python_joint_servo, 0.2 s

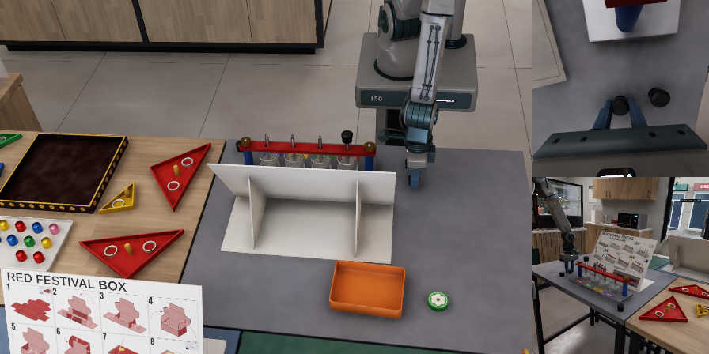R joints -20 35 -15 123 21 24 78, 470 53 16, 0 0 -100, -100 -1 0, 28. Torso joints 527. Base. Camera 1676 6 1202, -69 -21 -69, -19 98 -10
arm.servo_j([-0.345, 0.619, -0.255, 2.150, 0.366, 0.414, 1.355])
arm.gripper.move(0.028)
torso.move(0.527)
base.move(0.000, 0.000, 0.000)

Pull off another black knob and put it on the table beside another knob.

arm.servo_j([-0.347, 0.619, -0.258, 2.149, 0.364, 0.418, 1.356])
arm.gripper.move(0.000)
